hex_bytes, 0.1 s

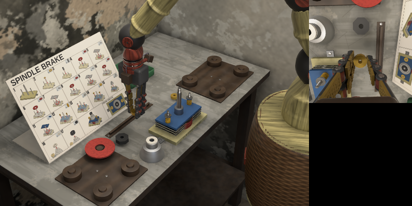R -74 972 1316, 0 100 -1, -81 1 59, 27. Base. Camera 1072, 0 58 81, 100 1 0

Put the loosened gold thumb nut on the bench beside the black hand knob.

81181E8DB800800800DD8800800800
